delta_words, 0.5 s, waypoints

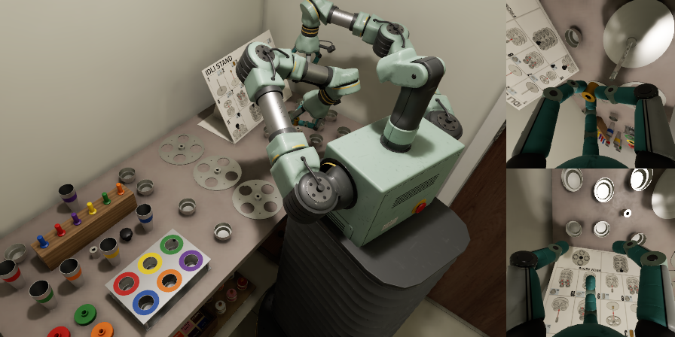R 225 754 1260, 0 100 0, -84 0 -54, 74, tips 0 -45 146, 39 23 147, -39 22 147. L 177 777 982, -47 84 28, 73 54 -42, 14, tips 0 15 133, 13 -7 147, -13 -7 147. Base. Camera 969, 3 72 70, 100 -4 0

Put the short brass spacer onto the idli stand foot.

R right 0 tipaway 0 open 1t500500500i500500500m500501500 L right 6 down 1 near 14 cw 1 close 14t500500500i490503495m511503495 B500500500
